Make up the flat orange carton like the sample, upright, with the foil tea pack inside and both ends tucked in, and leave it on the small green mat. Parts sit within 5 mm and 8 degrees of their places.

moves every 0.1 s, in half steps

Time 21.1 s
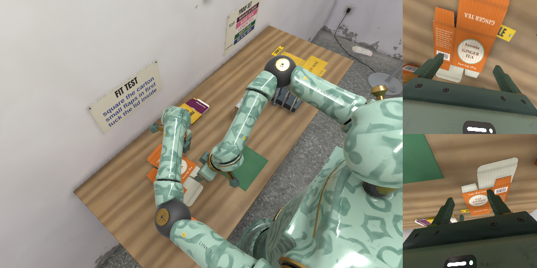C557 R501693340468592521446500416072e558613382 L477693353495599488554513583110e482648287

R432500425500502502500 L495498505
R446500440500502502500
R462500457
R481498480 L500500500
hold
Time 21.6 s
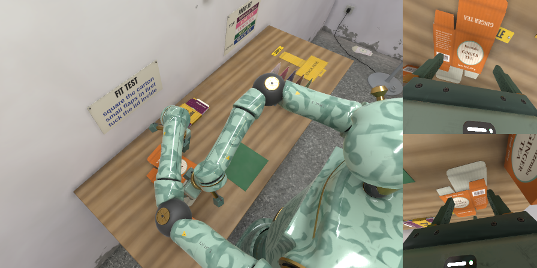C557 R488693326467592522444500417072e548616367 L477693353494599489555513583110e483648288

hold
hold
R500524500 L501520496
R502548500 L501540494500502500500
R503558497e498544498 L498548492
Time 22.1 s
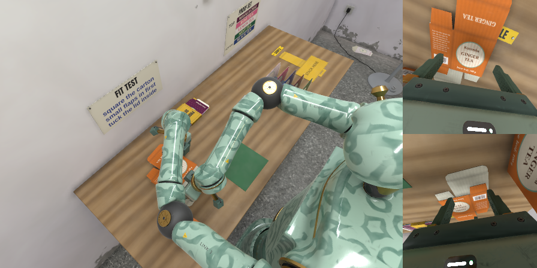C557 R488698326467592522444500417072e548619367 L477697353494599489555513583110e483650287

R503552497 L499544494
R502542500 L501540496
R502528500 L502528498
R502518498 L502514500
R500510500 L502504500
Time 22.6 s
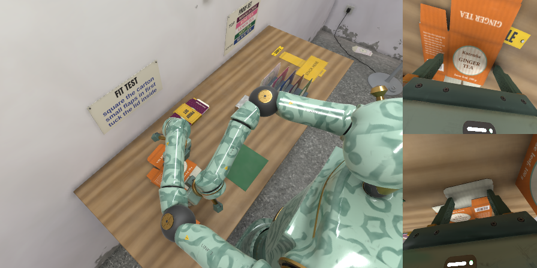C557 R489708326467592522444500417072e547626366 L477706352494599489555513582110e485655286

R500506500
hold
hold
L500502500
L500506500
L500508500
